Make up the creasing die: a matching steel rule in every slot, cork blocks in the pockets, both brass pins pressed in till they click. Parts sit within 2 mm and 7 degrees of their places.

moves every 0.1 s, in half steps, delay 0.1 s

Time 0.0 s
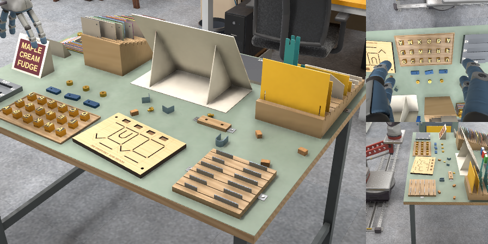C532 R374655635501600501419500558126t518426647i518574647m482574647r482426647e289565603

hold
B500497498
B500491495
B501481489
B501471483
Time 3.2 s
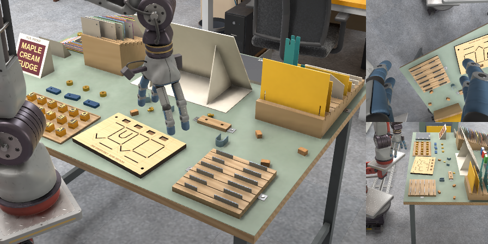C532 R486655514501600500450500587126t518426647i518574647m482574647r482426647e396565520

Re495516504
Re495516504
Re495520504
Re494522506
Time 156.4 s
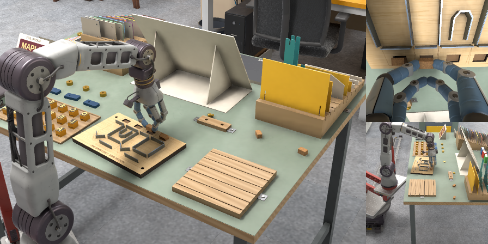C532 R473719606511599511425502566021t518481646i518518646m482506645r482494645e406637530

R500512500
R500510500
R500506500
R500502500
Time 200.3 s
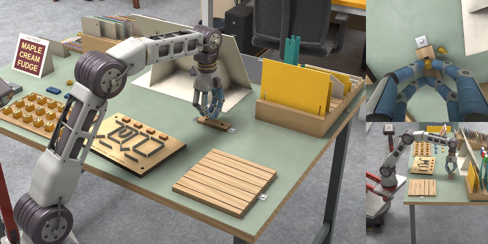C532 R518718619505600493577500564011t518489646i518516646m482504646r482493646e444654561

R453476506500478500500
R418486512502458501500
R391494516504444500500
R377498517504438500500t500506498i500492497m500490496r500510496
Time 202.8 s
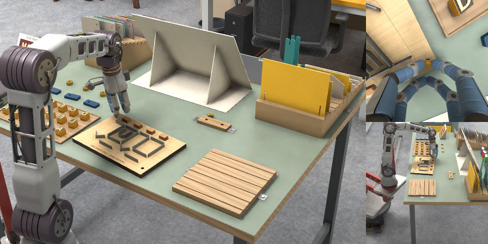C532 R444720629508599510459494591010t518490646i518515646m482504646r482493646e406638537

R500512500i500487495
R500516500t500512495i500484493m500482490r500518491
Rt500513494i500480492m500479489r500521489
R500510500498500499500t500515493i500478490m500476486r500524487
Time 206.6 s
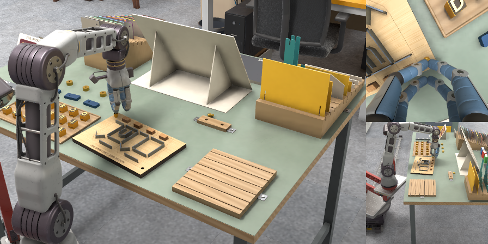C532 R445718630500600500459500591000t518496647i518509646m482506647r482494647e409639544

R498510499r500506497
R500514500m500494497
R500518500t500506498i500492497m500491496r500510496
R499524502t500511495i500484493m500483491r500517491
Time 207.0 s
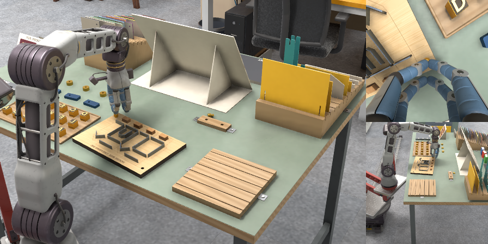C532 R445719630500600500459500591000t518496646i518509646m482506647r482494647e409639544

R499524502t500514493i500480490m500479488r500522488
Rm500478488r500522488
Rm500479489
hold
Ri500479490
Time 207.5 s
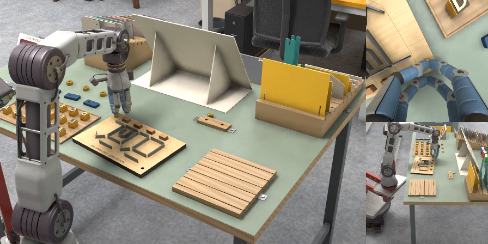C532 R444720630500600500459500591000t518498645i518509646m482505646r482495647e409639545

hold
R500510500t500509495i500482491m500482490r500519490
R500500500t500499499i500493496m500494496r500506496
R500488500t500487501i500506499m500509499r500491499
R500478500t500483502i500510500m500514500r500486500
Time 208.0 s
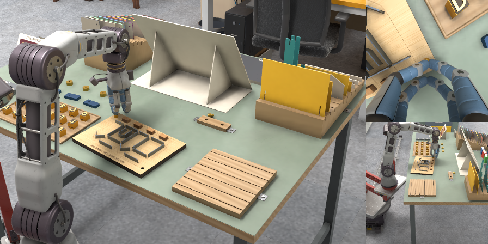C532 R444720630500600500459500591000t518496645i518509646m482506646r482495646e409639545

R509478500t500495502i500501502m500503501r500496501
R525490500501502498500t500498501i500502501m500503501r500497501
R558502502505502496500t501500500i500501500m500501500r500499500
R597508503507502492500t500498500i500502500
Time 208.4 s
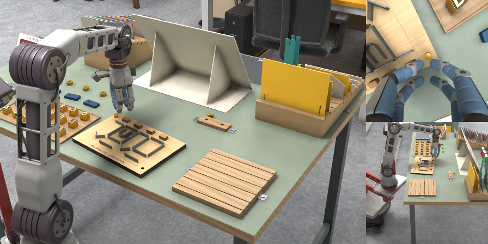C532 R448717630501600501460500592010t518487647i518513647m482513647r482487647e409639545

R622508503506502489500t500498500i500502500m500502500
R633504502506502489500
R636502501507504488500
R636502501507504488500
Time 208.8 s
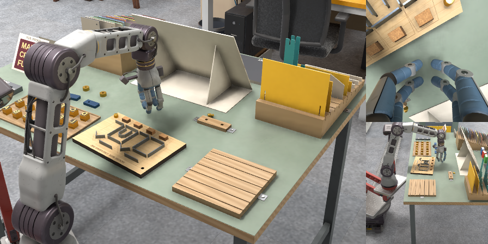C532 R475718631507600505461498592015t519485647i518515647m482515646r482485646e417641549

R635502503505502487500
R635502503503502486500
R632500504503504486500
R631500503503504486500
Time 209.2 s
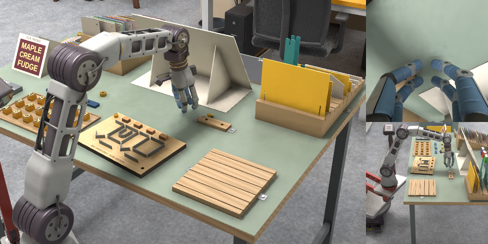C532 R504718632516598508463498593015t519485647i518515647m482516646r482485646e429646556

R610510503500502487500
R574524502501502489500
R538526502
R513514500
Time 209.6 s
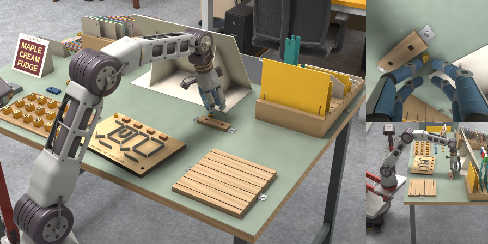C532 R524721632524597509465500594015t519485647i518515647m482516646r482485646e441653562

hold
R500498500
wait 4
R501502498
R501508498
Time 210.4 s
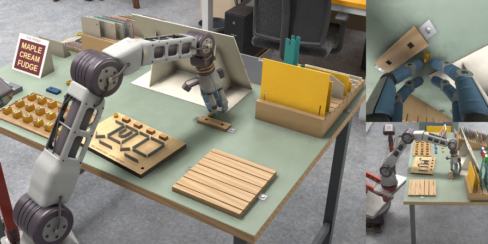C532 R525722633524597509465500594015t519485647i518515647m482516646r482485646e442653562

R501514498
R500514500
R500510500t500502500i500498500m500499500r500501500
R500506500t500506500i500495500m500495500r500504500
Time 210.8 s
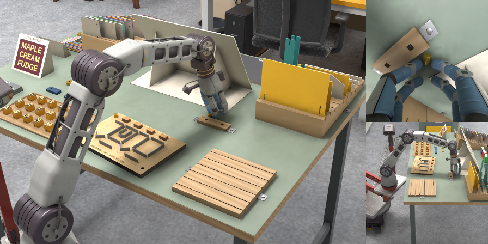C532 R525724632524597509465500594015t519485647i518515647m482516646r482485646e442653562

hold
Rt500506500i500495500m500495500r500504500
Rt500506500i500495500m500495500r500505500
Rt500501500i500499500m500495500
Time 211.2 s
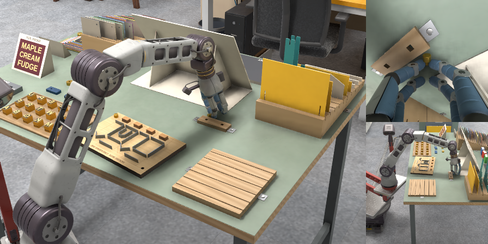C532 R525725632524597509465500594005t518490647i518511647m482511647r482489646e442653562

Rt500500499m500495500r500505500
Rm500495500r500505500
Rt500505499i500495499m500498499r500502499
Rt500509497i500491496m500493496r500507496
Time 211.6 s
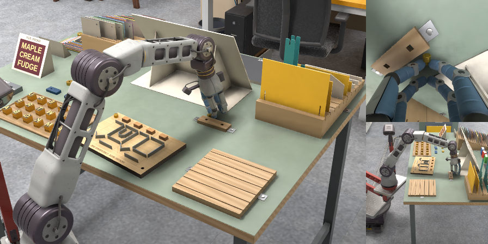C532 R525725632524597509465500594005t518490647i518511647m482507647r482493647e442653562

Ri500490496
Ri500489496m500493497
R500500500i500490496m500493497
hold
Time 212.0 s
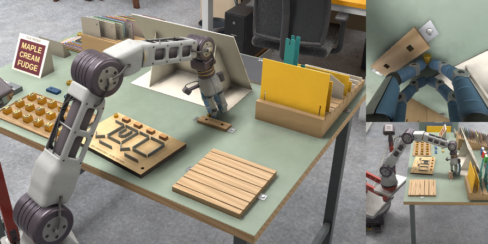C532 R525725632524597509465500594003t518492647i518510647m482506646r482493646e442653562

hold
R493500505
R484500512
R470498522498498499500
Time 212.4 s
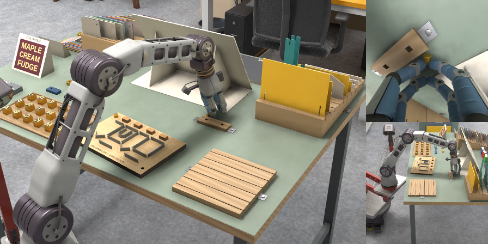C532 R524725633524597509465500594003t518492647i518510647m482506646r482493646e442653562

R458498532
R449500536500500500500
R451500532t500506498i500491497m500495498r500505498
R462500523t500505499i500493498m500497499r500503499
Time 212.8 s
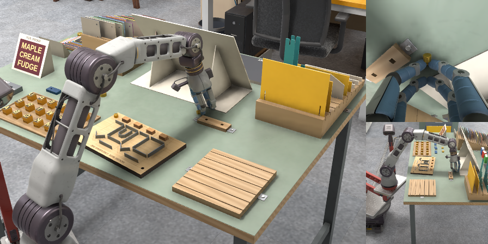C532 R515724639525597509464500593003t518492647i518510647m482506646r482493646e438652564

R478500515
R489500508t500505498
R496502503
hold
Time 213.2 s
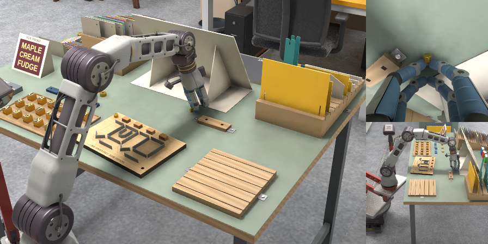C532 R511724642525597509465501593003t518492648i518511647m482506646r482493646e435652565

hold
hold
Rt500502499i500496498m500498499r500502499
Rt500500501i500499500m500499500r500501500
Rt500499500i500501500m500501500r500499500
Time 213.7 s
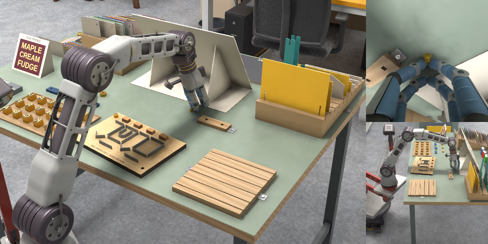C532 R511724642524597509464500593003t518492647i518511647m482506646r482493646e435652565

Rm500501500
Rt500499500i500501500m500501500r500499500
Rt500499500i500502500m500502500r500498500
Rt500494500i500506500m500505500r500495500
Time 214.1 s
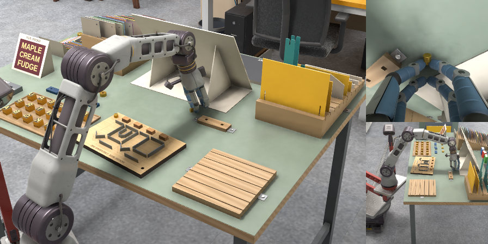C532 R511724642524597509464500593005t518490648i518512647m482507646r482492646e435652565

Rt500490499i500510499m500509500r500491500
R500502500t500487498i500513499m500511500r500490500
Rt500489498i500511499
Rt500497499i500508499
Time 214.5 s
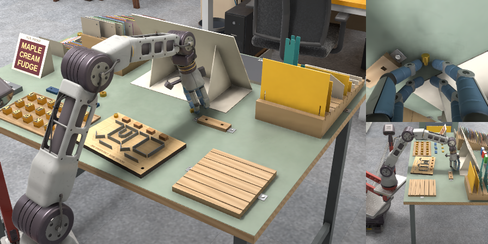C532 R511725642524597509464500593021t518482647i518519646m482514646r482485646e435652565

Rt500502500i500505500
Rt500504501i500500501
Ri500495501
Ri500493501
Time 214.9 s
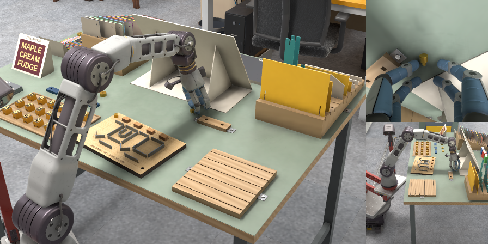C532 R511725642524597509464500593031t518480646i518526646m482519646r482481646e435652565

Ri500493500
R500498500i500494500
R500494500
R502488501i500499500
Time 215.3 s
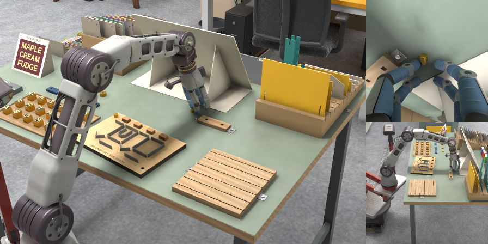C532 R511725642524597509465500593023t518481647i518520647m482520647r482481646e435652565

R500482500i500501500
R489476496498500508500
R469466490491500520500
R456476485488500530500
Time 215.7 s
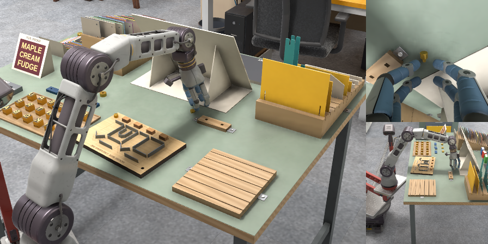C532 R510721642522597508464500593022t518481647i518519647m482520647r482480646e435651565

R451506482489498533500
R462522486490498527500
R481516494494498515500
hold
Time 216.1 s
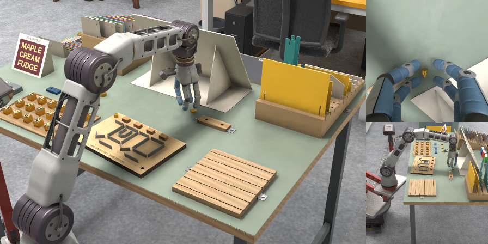C532 R500720638502600501463500593023t518481647i518519647m482520647r482480646e437653566

R500500500
hold
hold
R503510495501502498500
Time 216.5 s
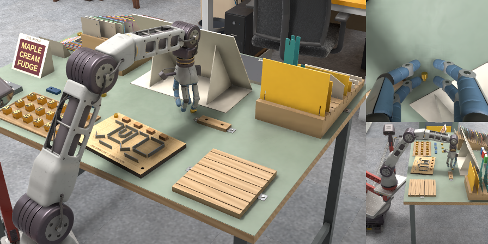C532 R499721638500600500463500593023t518481647i518519647m482520647r482480646e438654567

R503518490501504498500
R502520492
R501518498
R500514500
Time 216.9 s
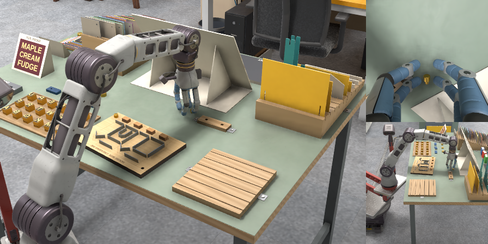C532 R500724637500600500465500594023t518481647i518519647m482520647r482480646e438653566

R500510500t500502500i500498500m500498500r500501500
Rt500505500i500495500m500495500r500504500
hold
Rt500505500i500495500m500495500r500504500
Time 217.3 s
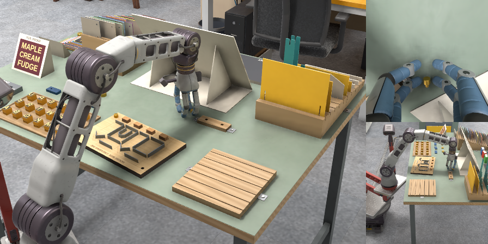C532 R500726637500600500465500594017t518484647i518517647m482517647r482482646e438653566

Rt500505500i500495500m500495500r500504500
Rt500505500i500495500m500495500r500504500
Rt500505500i500495500m500498500r500504500
Rt500505500i500495500m500500499r500499500
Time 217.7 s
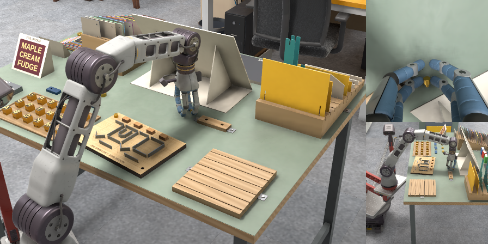C532 R500726637500600500465500594007t518489647i518512647m482513647r482485647e438653566

Rt500505500i500495500m500500499
Rt500502500i500497500m500498500r500501500
Rt500502499i500495498m500493498r500508498
Rt500504498i500493496m500490497r500511497
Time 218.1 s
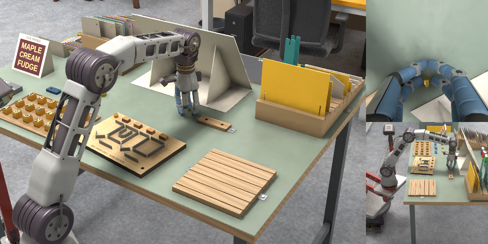C532 R500726637500600500465500594000t518493647i518508647m482514647r482485647e438653566

Rt500504497i500493496r500510496
R500494500t500503499i500496498m500493498r500507498
R500484500
R500474500
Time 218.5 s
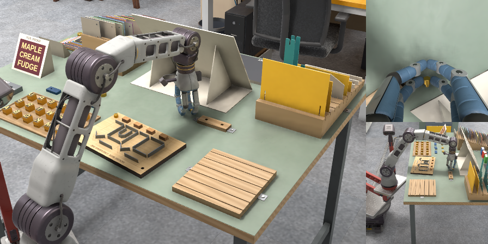C532 R500725637500600500465500594000t518494646i518506646m482513647r482486647e438653566

R500472500
R500482500
hold
hold
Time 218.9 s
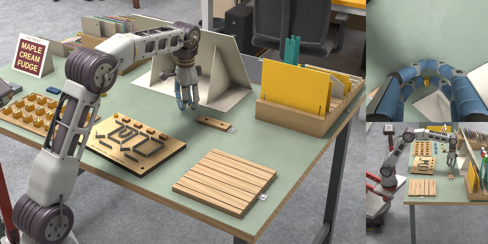C532 R500721637500600500465500594000t518494647i518507646m482513647r482486647e438653566

hold
R504478497502508508500
R509460491504518518500
R520470484509534534500
R527492480512548550500t500502498
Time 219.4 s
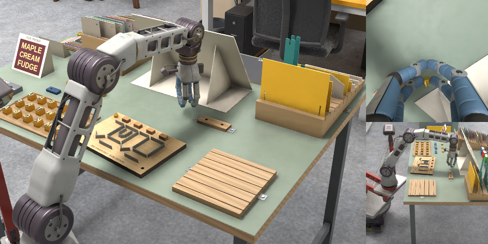C532 R500716636494600502471497596000t518494647i518507646m482513647r482486647e440654566

R531502476513556560500
R530502473514558562500
R531504472517556561500t500502499
R531504472517554561500
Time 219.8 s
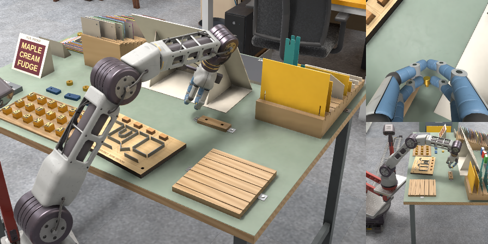C532 R505715632464592516507485599000t518494646i518507646m482513647r482486647e455661563

R529504472518552562500
R526504473521550562500
R526506473523548558500
R525506475523544554500
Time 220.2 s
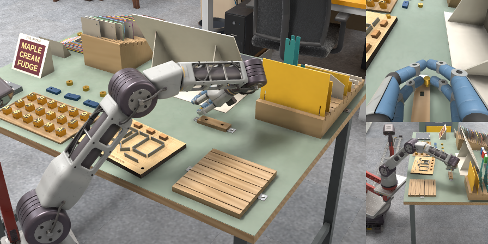C532 R511715627438560550556489582000t518493646i518506646m482513647r482486647e466665555

R517506482518532542500
R508508489512518525500
R505506496506508510500
R501502498503502504500
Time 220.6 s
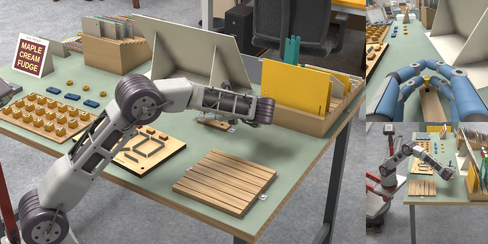C532 R515715623438533572576500565000t518493646i518506646m482513647r482486647e469666548

R500500500
hold
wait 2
R501502498
R502506496
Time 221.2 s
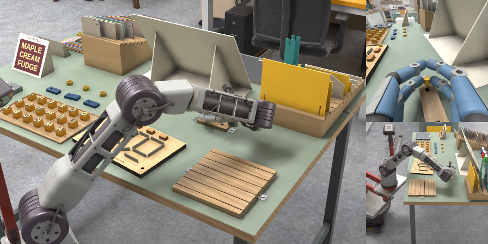C532 R515716623438531573576500565000t518493646i518506646m482513647r482486647e470666548

R505510496
R504512497
R500512500
R498510499
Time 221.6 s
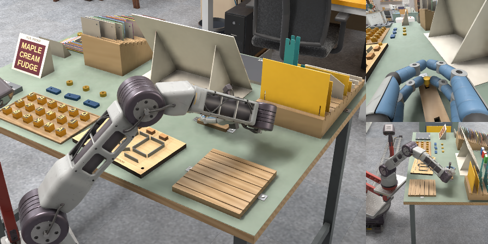C532 R516717622438531572576500565000t518493646i518506646m482513647r482486647e471667548

R501506498
R505502496t500503499
R506500494
R505500496
